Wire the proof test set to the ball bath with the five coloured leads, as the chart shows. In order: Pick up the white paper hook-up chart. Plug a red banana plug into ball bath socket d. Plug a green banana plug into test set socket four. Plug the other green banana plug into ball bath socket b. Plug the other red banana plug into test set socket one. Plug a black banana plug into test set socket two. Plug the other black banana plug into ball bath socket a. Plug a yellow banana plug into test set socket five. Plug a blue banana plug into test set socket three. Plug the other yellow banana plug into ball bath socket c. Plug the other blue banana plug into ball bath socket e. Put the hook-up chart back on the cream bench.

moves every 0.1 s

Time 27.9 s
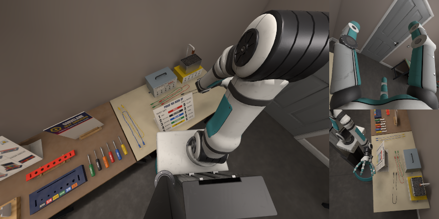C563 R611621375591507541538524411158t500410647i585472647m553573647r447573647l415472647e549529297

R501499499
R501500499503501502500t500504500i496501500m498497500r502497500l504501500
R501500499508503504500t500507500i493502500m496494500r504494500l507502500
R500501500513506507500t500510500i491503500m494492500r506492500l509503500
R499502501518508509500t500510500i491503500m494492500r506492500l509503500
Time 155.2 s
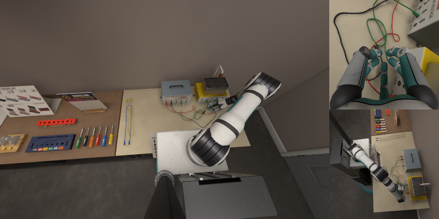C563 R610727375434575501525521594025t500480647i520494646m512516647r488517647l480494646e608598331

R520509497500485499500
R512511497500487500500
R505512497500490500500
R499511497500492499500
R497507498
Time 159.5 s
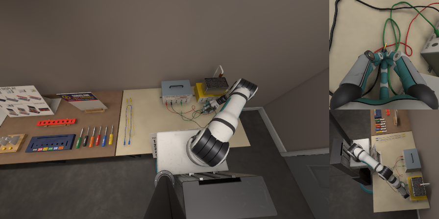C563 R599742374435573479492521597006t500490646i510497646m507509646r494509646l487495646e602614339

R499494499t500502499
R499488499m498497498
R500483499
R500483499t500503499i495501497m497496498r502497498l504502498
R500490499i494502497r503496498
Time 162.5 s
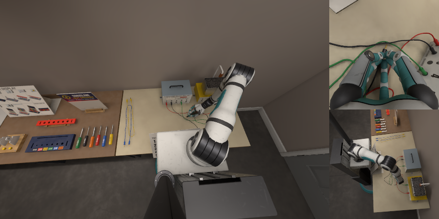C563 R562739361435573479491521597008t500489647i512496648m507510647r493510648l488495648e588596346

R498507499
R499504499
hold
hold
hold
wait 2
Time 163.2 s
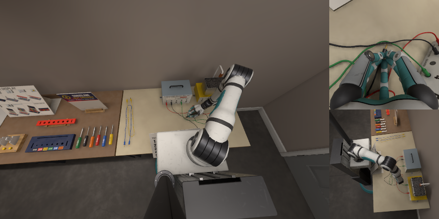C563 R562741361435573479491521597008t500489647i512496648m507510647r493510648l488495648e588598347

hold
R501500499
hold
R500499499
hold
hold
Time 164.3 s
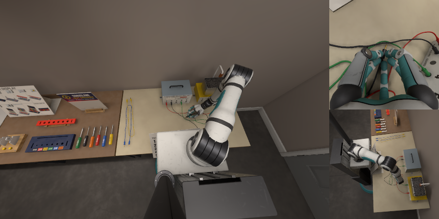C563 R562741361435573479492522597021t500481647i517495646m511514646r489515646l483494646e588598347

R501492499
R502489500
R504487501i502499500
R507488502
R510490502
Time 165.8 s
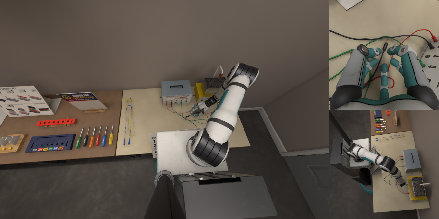C563 R568735363436573476489522597032t500476647i523493647m514520646r486520647l477493647e590595345

R478510493501492500500i496501500r502496500
R481512493500493500500t500503498i496501498m498496498r502496498l505502498
R486511494500495500500t500501500i499500500m500499500r501499500l501500500
R492509497501497500500i499500500
R496507498t500499501i500500501m500500501
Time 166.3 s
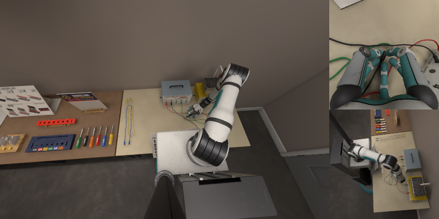C563 R561741361439573471479521596025t500480647i520493646m513517646r488517646l481493647e585599349

R499504499
R499502499500500500500
Rl498501500
Rr498501501l497501501
hold
Rr497502502l496502501
Rl496502502
Rt500502500i498501500m499499500r498501502l498502501
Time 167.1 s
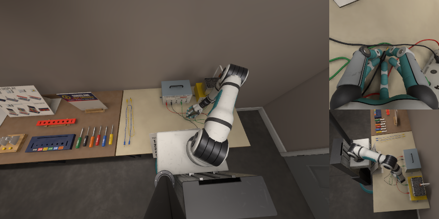C563 R561742361439574471479521596024t500479647i520493647m512516646r490515646l483493646e584600349

Rt500505500i495502500m497496500r501497501l502502501
R499501498t500505500l503502501
Rt500506500i495502500m497496500r502496501l503502501
R499500498t500506500i495502500m497496500r499500500l499501500
Ri495502500m497496500l498501500
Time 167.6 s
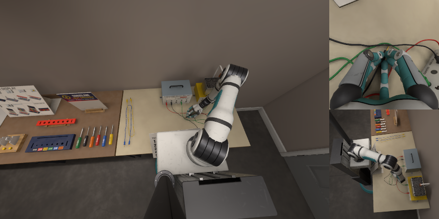C563 R560742361439574471479521596013t500487647i514496647m509512647r492513647l486494647e584600349

Rt500502498i497501498m498497498r502496498l503503498
Rt500503496i494502495m496495495r504492496l508504496
Rt500503497
Rt500504498i494502497m497495497r504492496l508504497
R500498499m497496498
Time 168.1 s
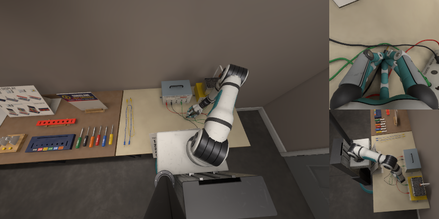C563 R560742360439573471479521596007t500490645i511497645m506509645r494511646l488494646e584600349

R500496499
R500494499
R500488499
R500482500
R500479499
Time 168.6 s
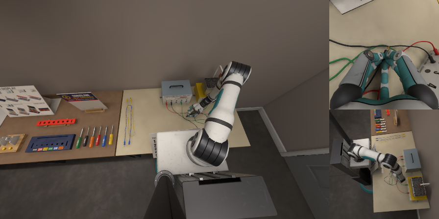C563 R560736360439574471479521596007t500490645i510497645m506509645r494512646l488494646e584595348

R499480499
R499485499
R500490499
hold
hold
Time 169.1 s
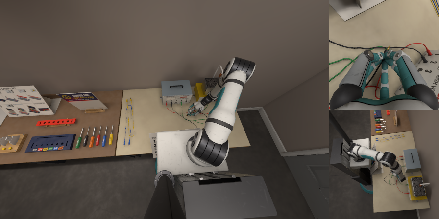C563 R560730360439574471479521596007t500490645i510497645m506509645r494512646l488494646e583589347

hold
hold
R500496499500505500500
R501492499500511500500
R503490500500518500500
R504490500500523500500
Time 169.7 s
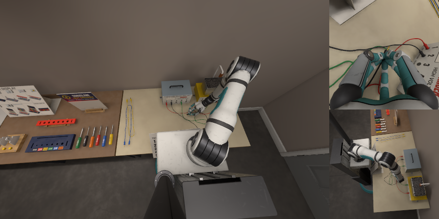C563 R561728361435573481495521598007t500490645i510497645m506509645r494512646l488494646e586585344

R506491500500527500500
R508492501500530500500
R510493503501532500500
R511495503501532500500
R513497503500531500500
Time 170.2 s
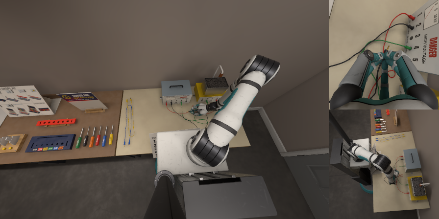C563 R565724364435574519549521585007t500490645i510497645m506509645r494511646l488494646e595578336

R514498504500531501500
R516499505501532500500
R518500506501532500500
R520501506501532500500
R522503507501531500500
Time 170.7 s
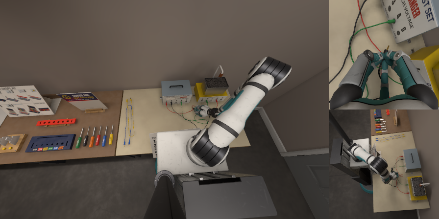C563 R574724368454573550585521548007t500490645i510497645m506509645r494511646l488494646e599577331

R525505509501530500500
R528507512501530500500
R529510515501526499500
R528512518501521499500
R522513522501515500500
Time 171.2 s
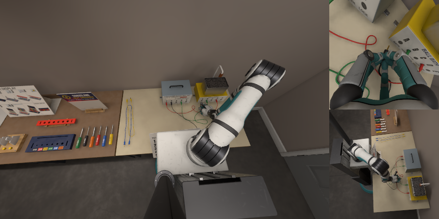C563 R592730376488572568598521494007t500490645i510497645m506509645r494511646l488494646e600583334

R515512523500509500500
R508508521500505499500
R504504516
R500502510
R499501505
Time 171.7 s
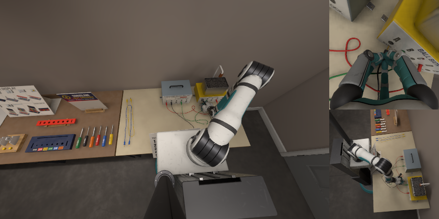C563 R596734386495572569597521485007t500490645i510497645m506509645r494511646l488494646e597587338

hold
R500499500
hold
hold
R499498500501501500500
R499498502502503500500
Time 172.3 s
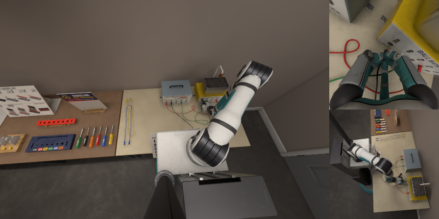C563 R596734387496572570597521484007t500490645i510497645m506509645r494511646l488494646e596588339

R499498502
R499498502501501500500
R500498502
R500499502500501500500
R500501501
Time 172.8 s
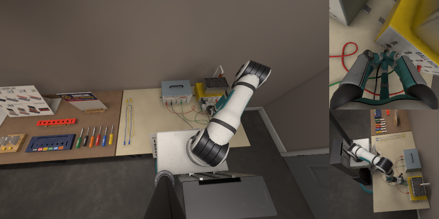C563 R596734389497571571596521483007t500490645i510497645m506509645r494511646l488494646e595588340

R501502501
R500500501
R499498501
R499498501
hold
hold
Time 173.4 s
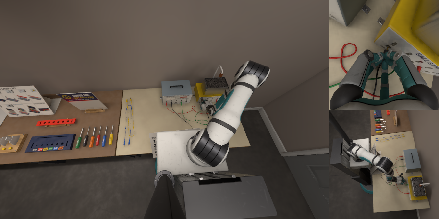C563 R596734390497571570596521482007t500490645i510497645m506509645r494511646l488494646e594588340

hold
R500499502
R500499504
R499498506500499500500
R499498509
R500497510
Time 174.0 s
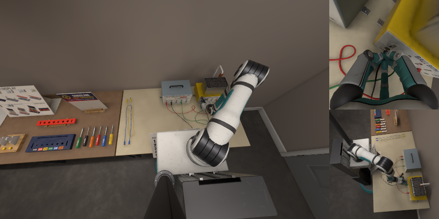C563 R596734392497571570596521483007t500490645i510497645m506509645r494512646l488495646e593588341

R500497509
R500497511
R500498512
R501498512
R500498510
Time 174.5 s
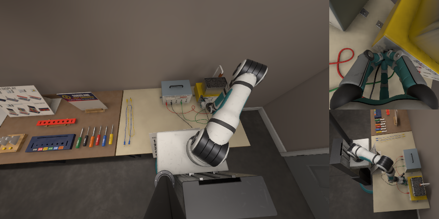C563 R596734395497572569596521483008t500490645i510497645m505509645r492513647l486495647e592587342

hold
R500499509
hold
R499500509
R500500509
R500500508
R501501504502500500500
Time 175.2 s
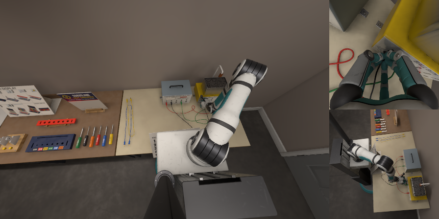C563 R596734395497572569596521482007t500490645i510497645m505509645r492513647l486496647e592587342

R501501499
R500501497
R500501496t500501500i496501498m499498499r503493497l506503497
R500500496t500502499i495501497m498497498r504492496l507503496
hold
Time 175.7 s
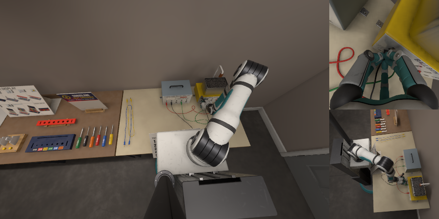C563 R596734393497571570596521483006t500490645i511497645m506508645r494512646l488494646e593588341

Rt500503498l507504496
Rm498497498r503492496
Rt500499501i501500501m502502502r499498500l500502500
Rt500498501m501502501
Rt500500499i498501499m499500500r500496498l503503498
Rt500499499i499500498m500501499r499497498l501502498
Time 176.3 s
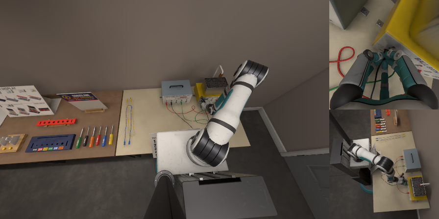C563 R596734392497571570596522483008t500489645i512496646m507509646r494512647l488494647e593588341

Rt500494500i504499499m503504500r496502499l496501499
Rt500491501i507498500m505507501r494504500l493499500
Ri507498501r494505500l493499500
Rt500496501r495504501l495499501
R500497499r498502501
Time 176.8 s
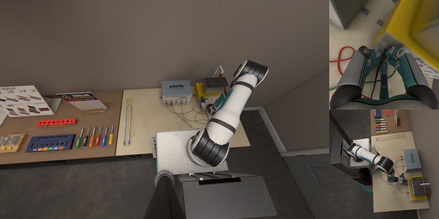C563 R596734392497571570596522483025t500480646i519494646m512516646r488517646l481493646e593588341

R498490494
R493482489500499500500m500501500
R480479485r501499500
R466479484500498500500
R453483486
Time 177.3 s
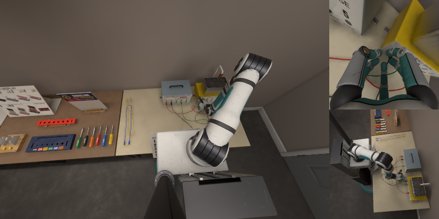C563 R585725386495571570596522485025t500479647i520494646m512517646r488517647l480493647e589579340

R443488488501497500500
R438493491501497500500
R438496493500498500500
R438498495500498500500
R438499495500497500500
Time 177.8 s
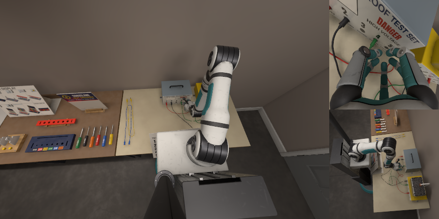C563 R555722382493571570597521488025t500479647i520494646m512517646r488516647l480493647e561576349

R439499496500497500500
R439499498
R439500499500498501500
R439501499500497501500
R439501499500497500500
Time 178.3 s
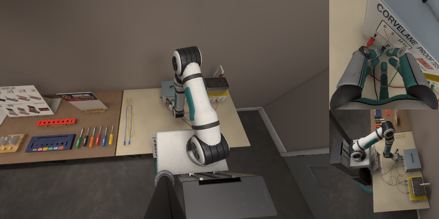C563 R517723381489571569597521493025t500479647i520494646m512517646r488516647l480493647e525577347

R439501500500498500500
R439500501500498500500
R439501501500497500500
R439501502
R439501502500498501500
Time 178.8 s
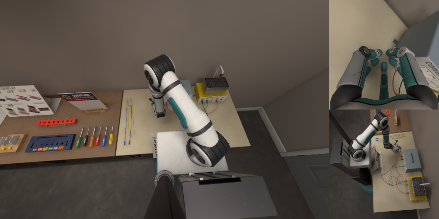C563 R483724382487571569598521497025t500479647i520494646m512517646r488516647l480493647e498577334

R439501503500497501500
R440501504
R440502504499498500500
R439502504499497500500
R439503506500497500500
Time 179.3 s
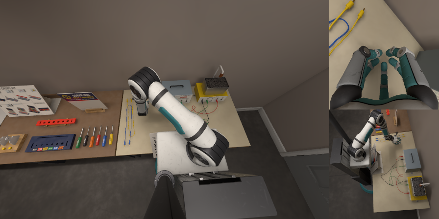C563 R448726384484572568598521501025t500479647i520494646m512517646r488516647l480493647e484582323

R441504507
R446506507500498501500
R452507508500497501500
R462508509
R472509508500498500500
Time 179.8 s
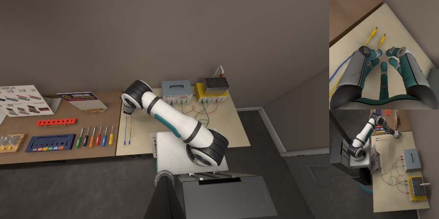C563 R422730389482572567598521504025t500479647i520494646m512517646r488516647l480493647e476595319

R483509507
R491508506500499501500
R496505504
R499502502
hold
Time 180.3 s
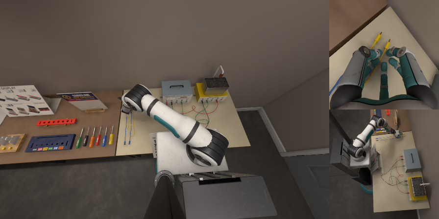C563 R417734392481572567598521505025t500479647i520494646m512517646r488516647l480493647e475603319

hold
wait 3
R502498499
R503498499
hold
hold
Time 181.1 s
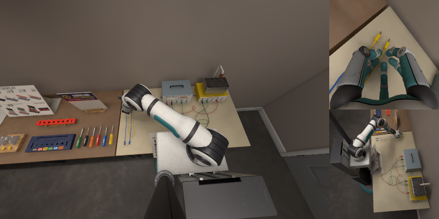C563 R418734392480572567598521506025t500479647i520494646m512517646r488516647l480493647e475602319

hold
R499502509500499500500
R497506519500498500500
R497510522
R497511520500499500500
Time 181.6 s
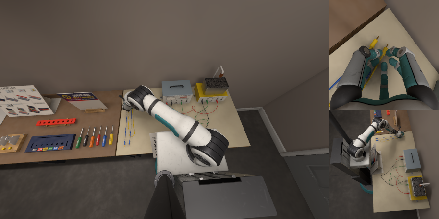C563 R416738400480572566598521507025t500479647i520494646m512517646r488516647l480493647e477608322

R498510514
R500508508500499501500
R500505503
R501503501
R501502499
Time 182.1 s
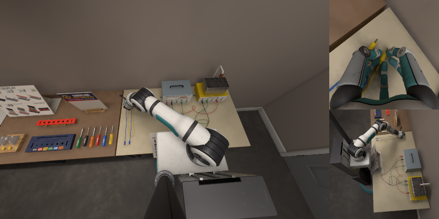C563 R415742403478572566597522508024t500479647i520494646m512517646r489516646l482493646e478615324

hold
Rr498501500l498501501
hold
Rr497502501l497501501
Rr496502501
Rr496502502l496501502
Rt500503500i498501500m499498500r499499501l500501501
Rt500506500i494502500m497495500r502496501l503502501
Rt500505500i495501500m496495500r504493501
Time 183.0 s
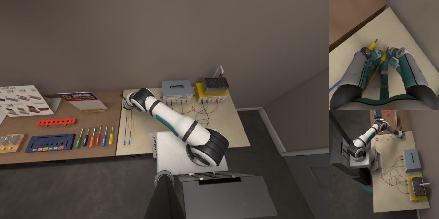C563 R415742403478572566597522508018t500483647i517495647m510514647r491514646l485494646e478615324

Rt500505500i495501500m497496500r501496501l504502501
Rt500505500i495501500m497496500r498501500l498500500
Rt500501499i498501499m499498499r501497498l501502499
Rt500503497i495502496m497495496r504493496l506504496
Rt500503497i494502496m496495496r505491496l507504496
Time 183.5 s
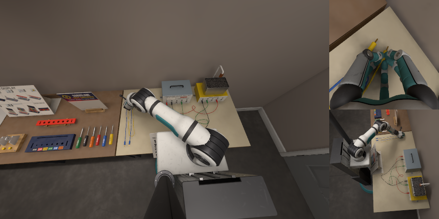C563 R415742403478572566597522508010t500487646i512496646m507510646r493512646l486494646e478615324

Rl507504496
hold
hold
hold
Rr503493496
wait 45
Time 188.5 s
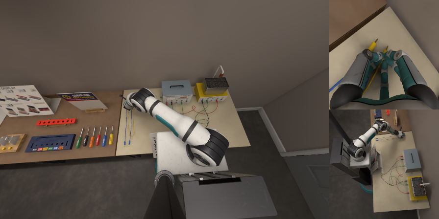C563 R415742403478572566597522508007t500488645i511496645m507509645r494511646l488494646e478615324

R501497499
R501495499
R502491499
R502486499
R502481499
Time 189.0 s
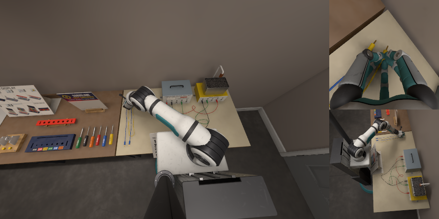C563 R415739403478572566597522508007t500488645i511496645m507509645r494511646l488494646e478612324

R501478500
R501480499
R501486499
R501491499
hold
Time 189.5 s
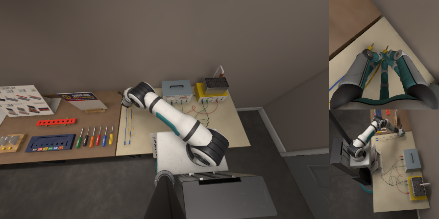C563 R415730403478572566597522508007t500488645i511496645m507509645r494511646l488494646e478604324

hold
hold
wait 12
R507492498
R514485496501501500500
R524484493501502500500
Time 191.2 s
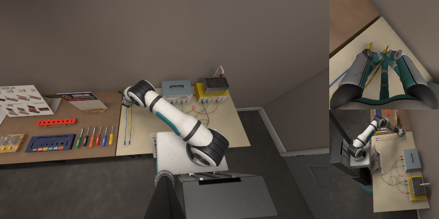C563 R418727403479572566597522508007t500488645i511496645m507509645r494511646l488494646e479600324

R535486489500503500500
R546488487500503500500
R554490485500503500500
R558492483500503500500
R559493483501503500500
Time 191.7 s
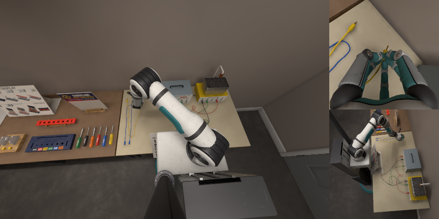C563 R443722396482572567598522503007t500488645i511496645m507509645r494511646l488494646e486584326

R558495483501503500500
R557496483500503499500
R558497484500503499500
R559498484500503500500
R559499484501503500500
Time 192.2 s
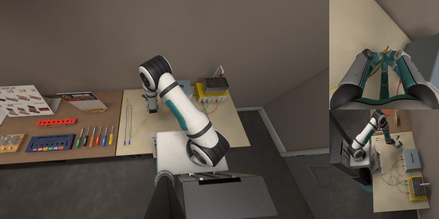C563 R475720387485571568598522498007t500488645i511496645m507509645r494510646l488494646e496575331

R558499485501503500500
R558500485500504500500
R558501486500504500500
R559503487501503500500
R559504487501503500500
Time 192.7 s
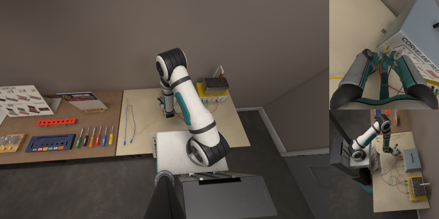C563 R507721380489571570597522492007t500488645i511496645m507509645r494510646l488494646e511575341

R559505489501504500500
R559507491501504499500
R558509493500504499500
R557510495500504500500
R552512499501504500500
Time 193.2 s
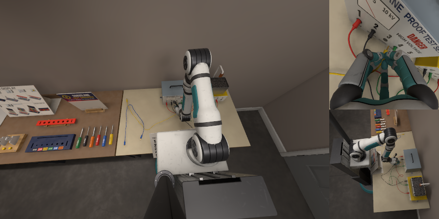C563 R539725376494570571596522486007t500488645i511496645m507509645r494510646l488494646e541582352

R546514504501503500500
R537514509501503500500
R529513512500503500500
R518510513500502500500
R509506513500502500500
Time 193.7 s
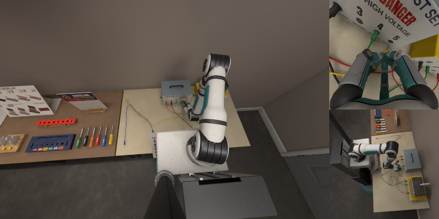C563 R556733381498569572596523481007t500488645i511496645m507509645r494510646l488494646e561589354

R504503509
R501500504
R500499501
R500499500
hold
hold
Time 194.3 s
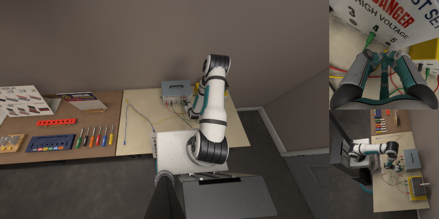C563 R558734384499570572595522480007t500488645i511496645m507509645r494510646l488494646e561589354

hold
hold
R500500499
hold
hold
R500499499
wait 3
